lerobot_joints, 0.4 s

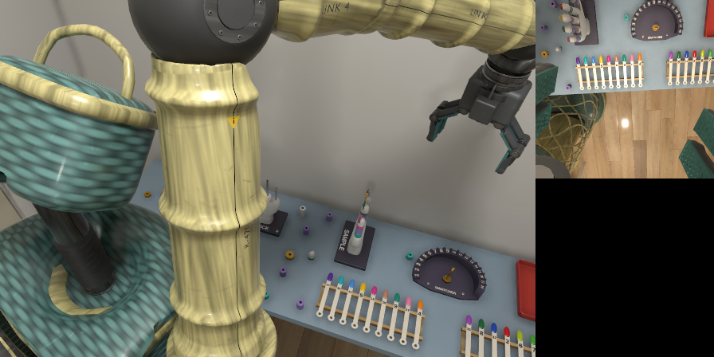R joints 170 -14 -19 106 18 -70 -24, 625 -285 1304, 0 0 -100, 0 -100 0, 112. Torso joints 631. Base. Camera -25 -359 1824, 52 43 -74, 64 -77 0
{"j1.pos": 169.6, "j2.pos": -13.9, "j3.pos": -19.5, "j4.pos": 105.9, "j5.pos": 17.6, "j6.pos": -69.6, "j7.pos": -23.7, "grip.pos": 100, "t1.pos": 630.9, "forward.pos": 0.0, "left.pos": 0.0, "turn_left.pos": 0.0}

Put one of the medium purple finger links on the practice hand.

{"j1.pos": 169.7, "j2.pos": -14.0, "j3.pos": -19.4, "j4.pos": 105.8, "j5.pos": 17.6, "j6.pos": -69.7, "j7.pos": -23.6, "grip.pos": 100, "t1.pos": 630.9, "forward.pos": -39.4, "left.pos": -2.3, "turn_left.pos": 7.2}
